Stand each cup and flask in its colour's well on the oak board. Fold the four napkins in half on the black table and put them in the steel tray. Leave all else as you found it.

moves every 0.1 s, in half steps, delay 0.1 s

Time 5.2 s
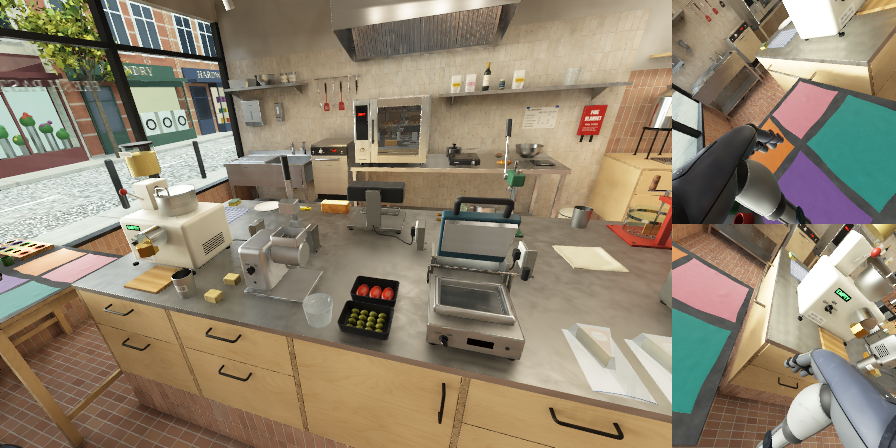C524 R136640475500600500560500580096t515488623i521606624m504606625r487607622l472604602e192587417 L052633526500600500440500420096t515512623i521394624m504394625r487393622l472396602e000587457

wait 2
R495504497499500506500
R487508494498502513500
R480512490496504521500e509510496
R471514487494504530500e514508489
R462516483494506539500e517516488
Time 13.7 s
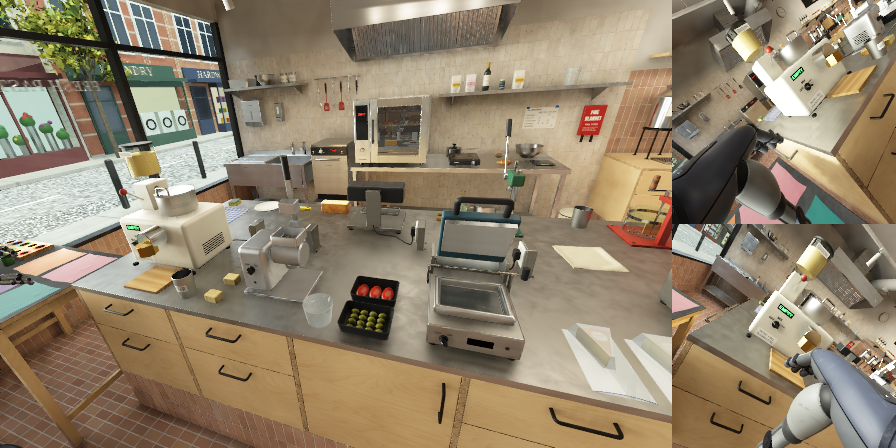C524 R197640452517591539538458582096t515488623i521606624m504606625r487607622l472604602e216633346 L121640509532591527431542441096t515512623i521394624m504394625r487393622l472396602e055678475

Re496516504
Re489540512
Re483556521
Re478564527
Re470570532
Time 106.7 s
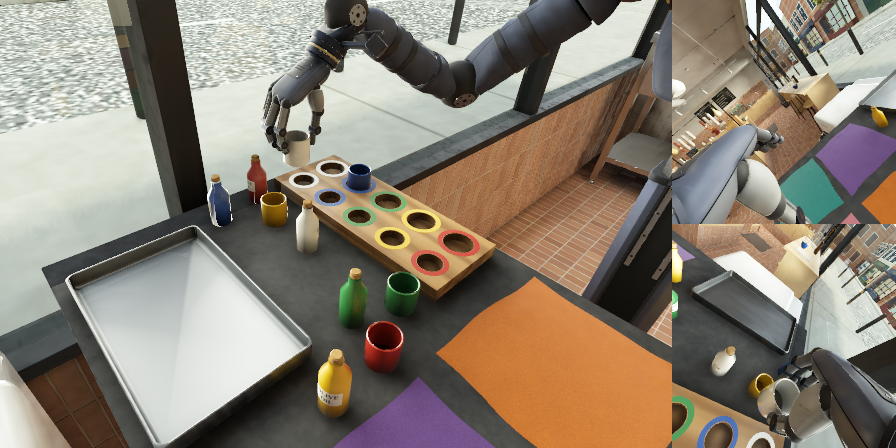C537 R489584422499600501419500441042t515519624i521575626m504577625r487570622l472572609e570573470 L605542294463591480580542543096t515512623i521394624m504394625r487393622l472396602e676580315

R547504585500508498500
R545506584500508498500t500506499i500497500
R540506576500506500500t501511499i500494500m500497500
R538508566500504500500t501512498i499493499
R529518552502504498500m500496499r500499500l500499500
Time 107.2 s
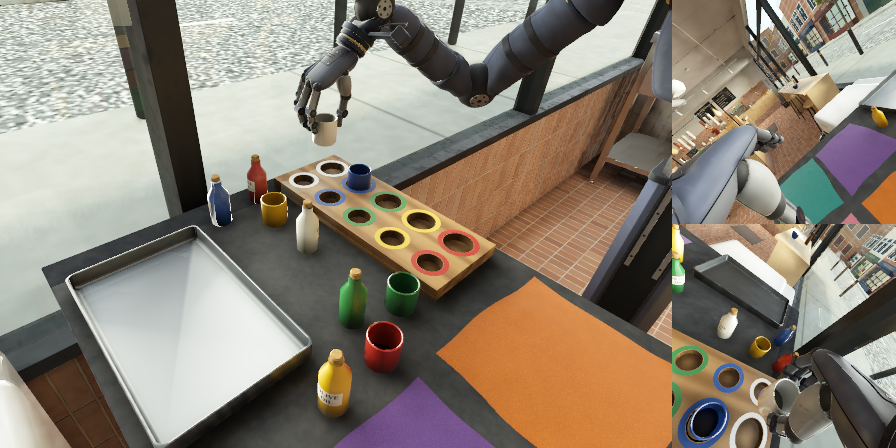C537 R500585444499600500416499446041t515520624i521575626m504577625r487570622l472572609e584577482 L605542294463591480580542543096t515512623i521394624m504394625r487393622l472396602e676580315

R518530535502504498500t500509499m500496499
R509540520t500507499i500494499
R504546508i500495499
R502546502t500507499m500497499
R502542500
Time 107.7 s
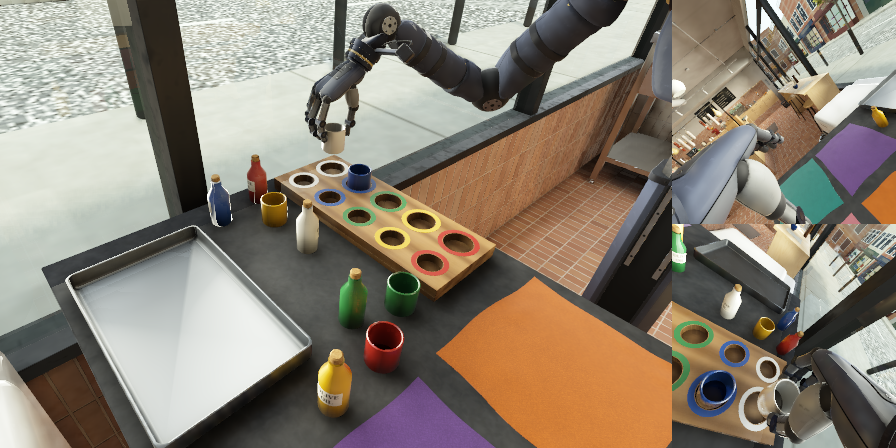C537 R503596449500600500415500447042t515519624i521575625m504576625r488569622l472572609e592580483 L605542294463591480580542543096t515512623i521394624m504394625r487393622l472396602e676580315

R500532500i500496500m500498500
R500522500t500508499
R500512500i500495500m500497500
hold
Rt501505499i500496499
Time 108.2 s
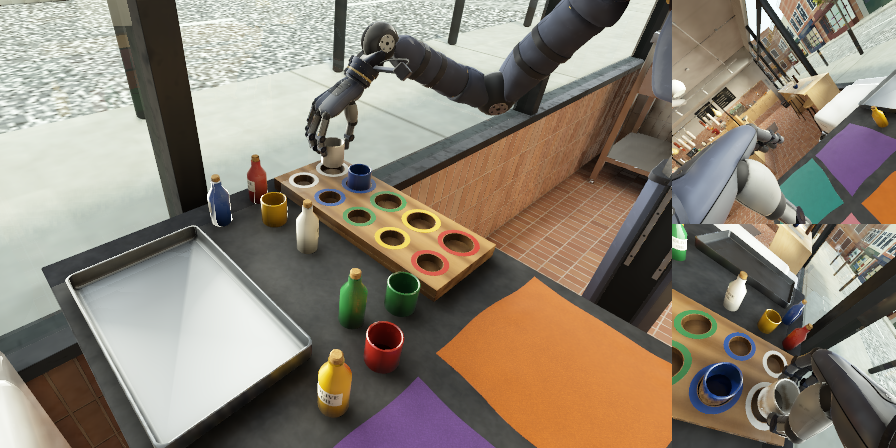C537 R503602449500600501415500447042t515519624i521575626m504576626r488569622l472572609e594582482 L605542294463591480580542543096t515512623i521394624m504394625r487393622l472396602e676580315

Rt501504499m501498499
Rt500503499i500497499
R500502500t500504500
R502508500t500509499i499496499
R502512500t501513498i499494499m500497499
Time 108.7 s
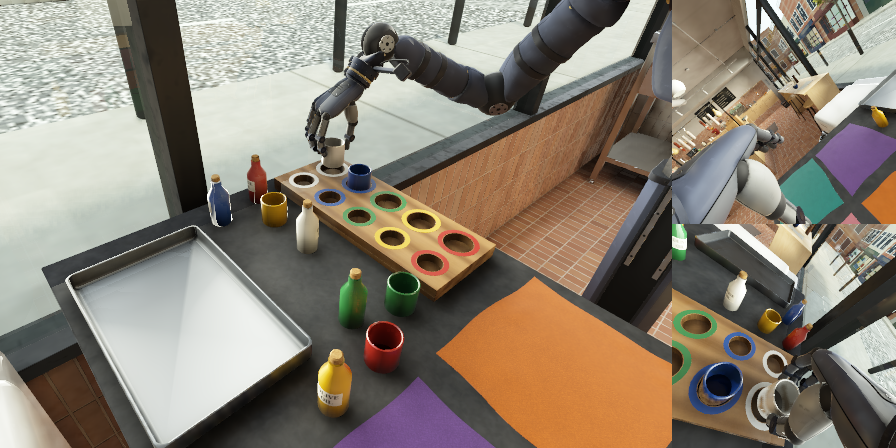C537 R503602449500600501415500447042t515518624i521575625m504576625r488569622l472572609e594582482 L605542294463591480580542543096t515512623i521394624m504394625r487393622l472396602e676580315

R500514500t501513498
R500514500i500493499m500496499
R502514500
R502516500t501511498
R500516500
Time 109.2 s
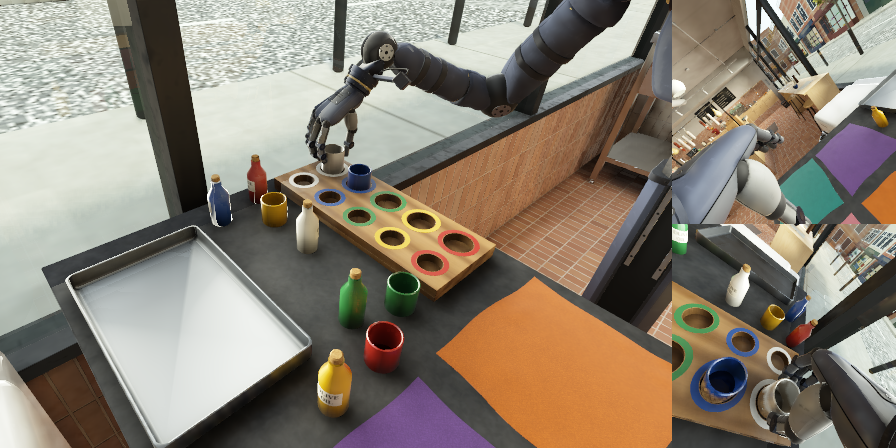C537 R503607449500600501415500447041t515519624i521575625m504576625r488569622l472572609e596583481 L605542294463591480580542543096t515512623i521394624m504394625r487393622l472396602e676580315

R500514500
R500510500
R500506500t501510499i499494500
hold
hold
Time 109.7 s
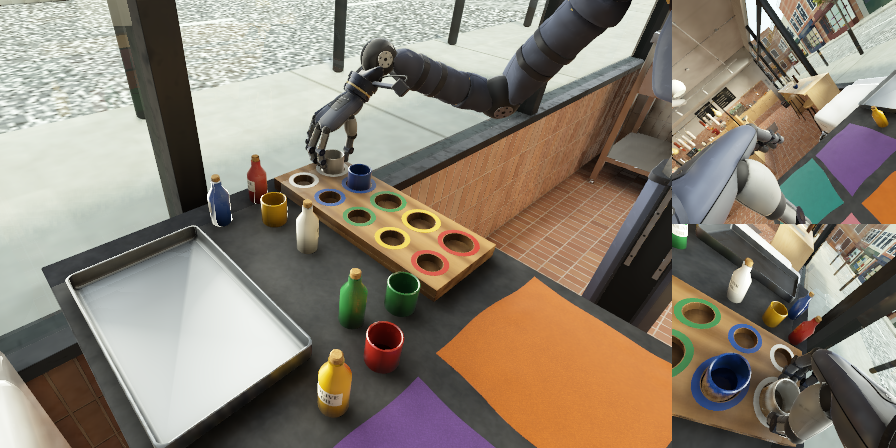C537 R503609449500600501415500447043t515518624i521576626m504577625r488569622l472572609e596583481 L605542294463591480580542543096t515512623i521394624m504394625r487393622l472396602e676580315

Rt500508499i500495499m500497500
Rt500505499i500496499m500498500
Rt500502500i500499500m500499500
Rt500499500i500501500m500501500r500501500l500501500
Rt500498500i500502500m500502500r500503500l500503500
Rt500497500i500503500m500504500r500504500l500504500
Rt500496500i500504500m500504500r500505500l500505500
Rt500492500i500508500m500507500r500513500l500512500
Ri500506500m500504500l500511500
hold
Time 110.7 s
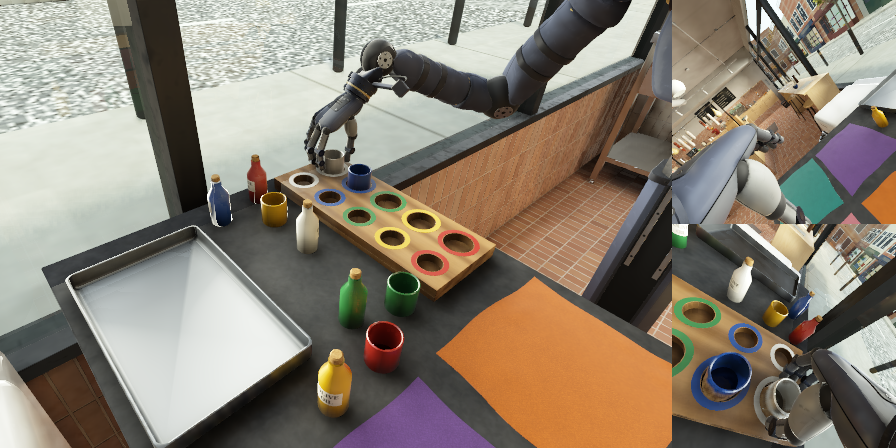C537 R503609449500600501415500447057t515512625i521583626m504584625r487581622l472583610e597583481 L605542294463591480580542543096t515512623i521394624m504394625r487393622l472396602e676580315

Rt500499500
hold
hold
R500490500
R500480500
R500472500
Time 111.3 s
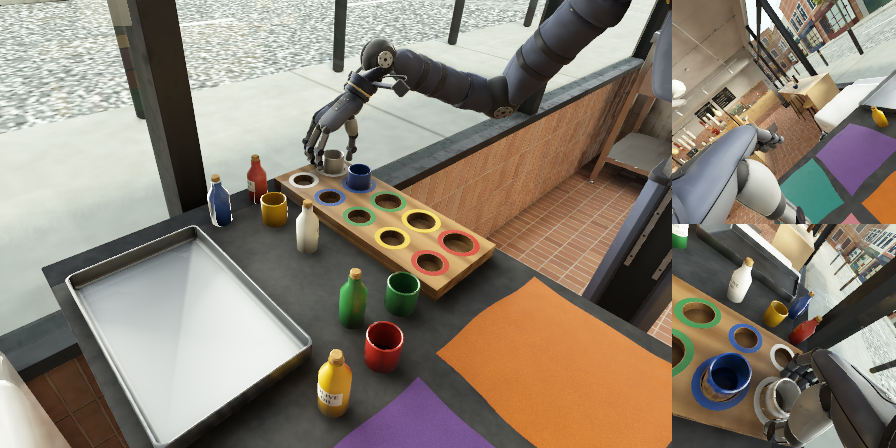C537 R503608449500600501415500447060t515509624i521585626m504584625r487585622l472587610e596583481 L605542294463591480580542543096t515512623i521394624m504394625r487393622l472396602e676580315

R500468500e490496499
R500462500
R500456498
R500446498
R500438494t500499500m500501500l500501500
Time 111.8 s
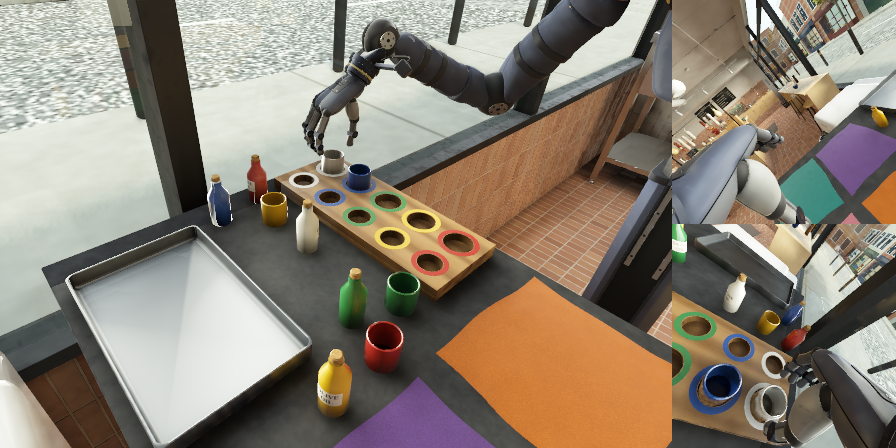C537 R503597449500600501415500447060t515509624i521585626m504584625r487585622l472587610e592580483 L605542294463591480580542543096t515512623i521394624m504394625r487393622l472396602e676580315

R495444474500498500500
R491458448500494500500t500498500i500501500m500502500r500502500l501501500
R486478427500492500500m500501500
R483494413500492500500t500498500i500502500m500502500r500502500l500501500
R483500407498492500500
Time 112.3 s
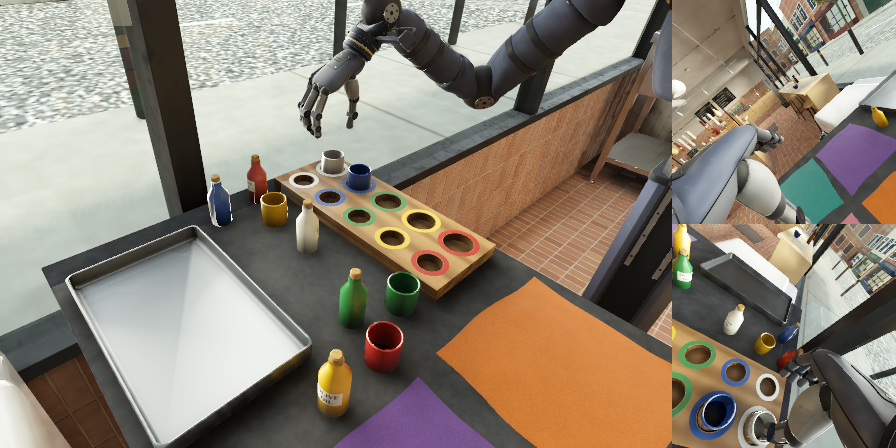C537 R501586436499600501417500444063t515508625i521585626m504586625r487587622l473589609e581577478 L605542294463591480580542543096t515512623i521394624m504394625r487393622l472396602e676580315

R483500407498492500500t500498500i500502500m500502500r500502500l500502499
R485500407498492500500
R485500407500492500500t500498500i500502500m500502500r500502500l500502499e467498440
R483498407500492500500e466498436
R483498409498494500500t500498500i500502500m500502500r500502500l499505499
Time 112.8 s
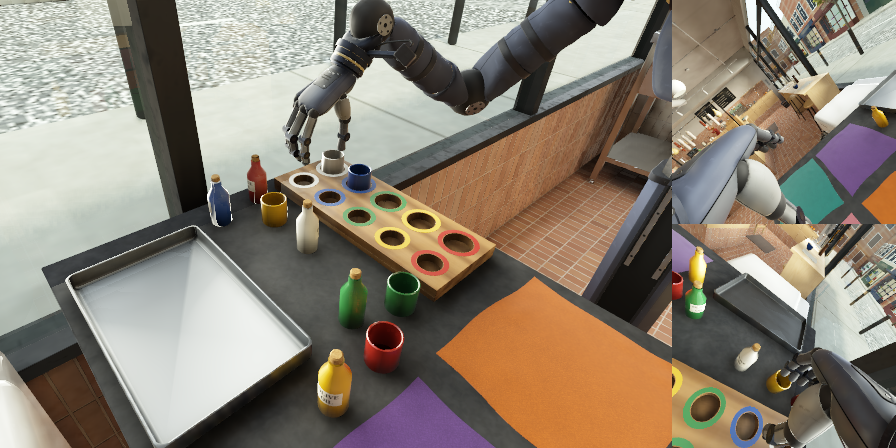C537 R496586410500600501422501437068t515505625i521588626m504589625r487589622l473587610e571576463 L605542294463591480580542543096t515512623i521394624m504394625r487393622l472396602e676580315

R485500419498494502500
R488504431498494502500
R491514450500494500500
R494524466
R497532482
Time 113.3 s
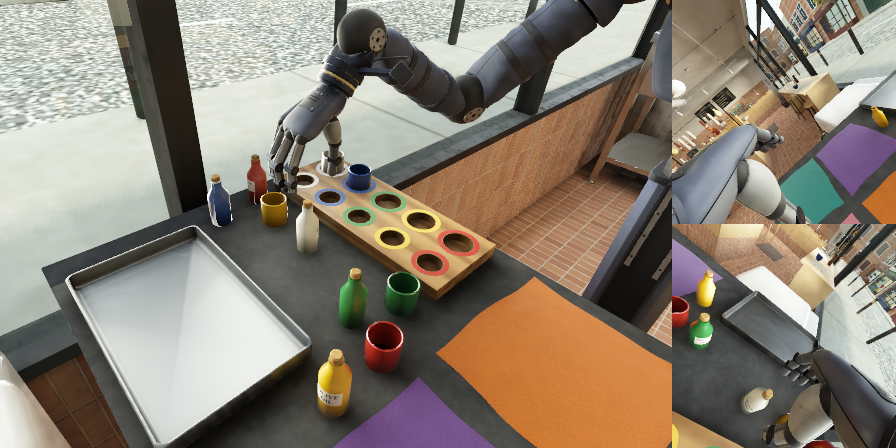C537 R493588392500600501426501433071t515504625i521590626m504590625r487591622l472592608e566575451 L605542294463591480580542543096t515512623i521394624m504394625r487393622l472396602e676580315

R500536494
R502532500
R500522500
R500510500
hold
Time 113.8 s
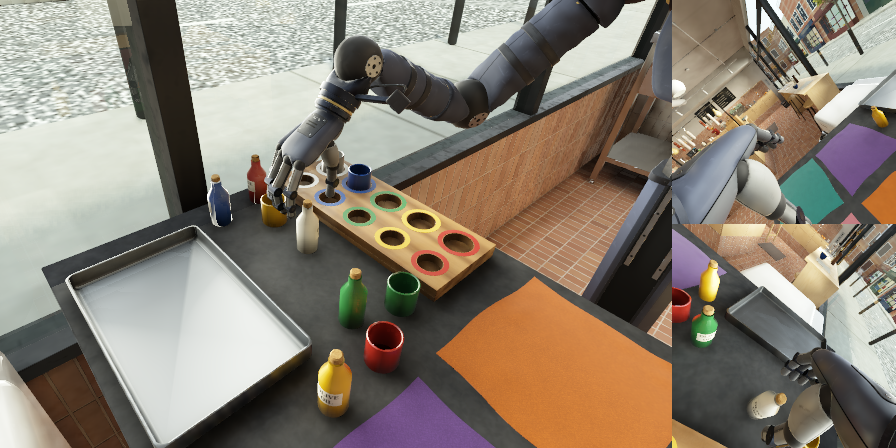C537 R493596390500600500426500433071t515504625i521590626m504590625r487591622l472592608e569577451 L605542294463591480580542543096t515512623i521394624m504394625r487393622l472396602e676580315

hold
R500508502
R500516502
R498522500
R498522500
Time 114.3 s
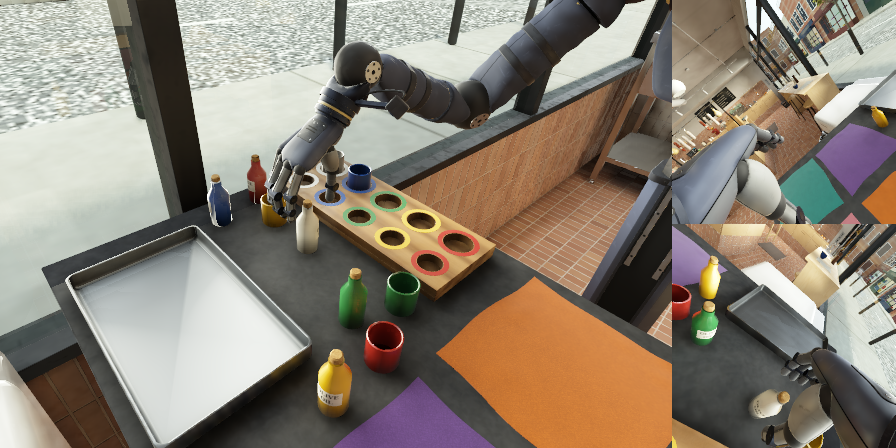C537 R493599390500600500426500433071t515504625i521590626m504590625r487591622l472592608e570578452 L605542294463591480580542543096t515512623i521394624m504394625r487393622l472396602e676580315

R500524500
R500524500
R500522500
R500522500
R500520500
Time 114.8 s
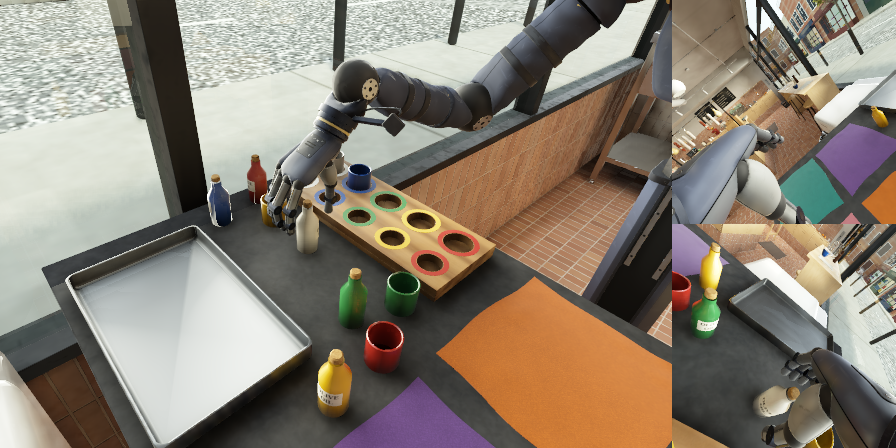C537 R492605390500600500426500433071t515504625i521590626m504590625r487591622l472592608e571579452 L605542294463591480580542543096t515512623i521394624m504394625r487393622l472396602e676580315

R500518500
hold
R500502502
R500500502t500503500i500497500m500496500r500496500l500494501
Rt500511500i500490500m500488500r500488500l500485501
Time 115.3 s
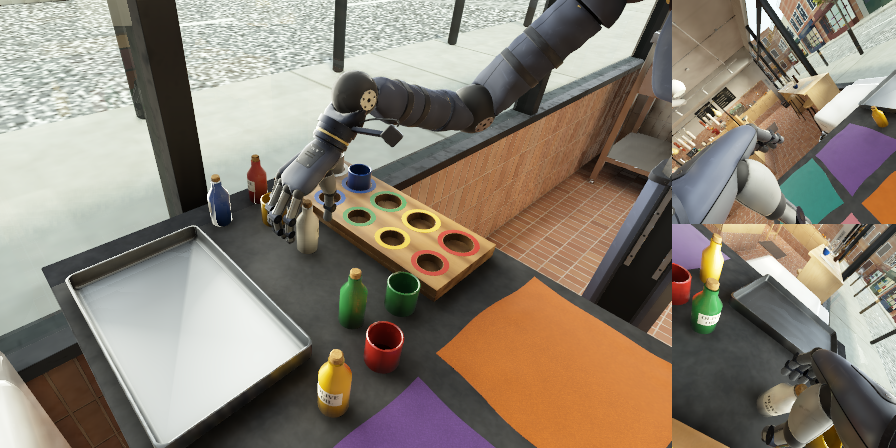C537 R492608390500600500426500433071t515504625i521590626m504590625r487590622l472592608e572579452 L605542294463591480580542543096t515512623i521394624m504394625r487393622l472396602e676580315

Rt500511500i500490500m500488500
Rt500510500i500489500m500489500r500489500l500496500
Rt500503500i500495500m500495500r500495500l500498500
Rt500502500i500496500m500497500r500497500
Rt500499500
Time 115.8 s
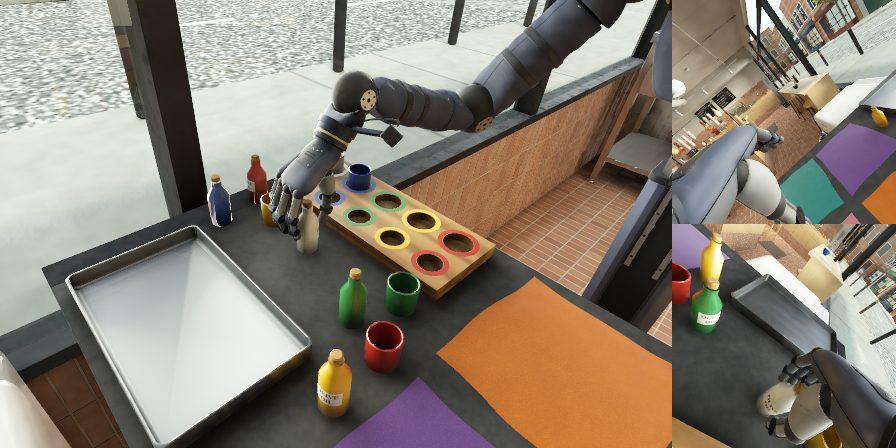C537 R492608390500600500426500433044t515516625i521576626m504575625r487576622l472578609e572579452 L605542294463591480580542543096t515512623i521394624m504394625r487393622l472396602e676580315

Rt501504499i500496499m500498499
Rt500503500i500497500m500497500r500497500l500498500
Rt500501500i500499500m500500501
Rt500504500i500497500m500499500l500498500
Rt500503500i500499500m500499500
Rt500504499i500497499m500498499r500497500l500497500
